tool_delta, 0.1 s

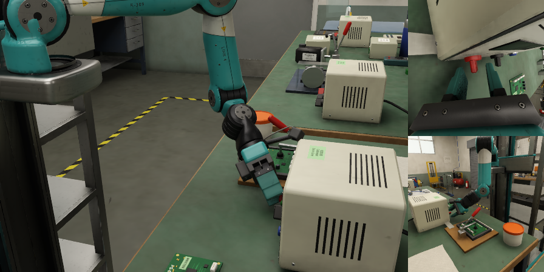R 138 451 753, 34 59 -74, -22 -71 -67, 37. Camera 495, -1 39 92, 100 2 0

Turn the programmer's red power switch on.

R500500500500500500463
